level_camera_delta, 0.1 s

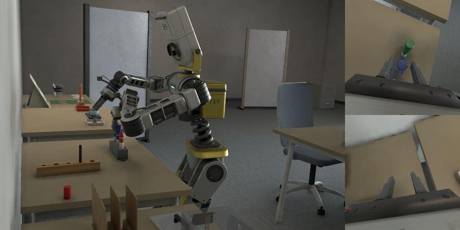R -397 345 2027, -60 77 -22, -35 0 94, 44. L -249 401 1846, -32 79 53, 86 0 51, 46. Base. Camera 547, 1 18 98, 100 -4 0

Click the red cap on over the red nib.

R500500500 L499470494500499500500 B500500500
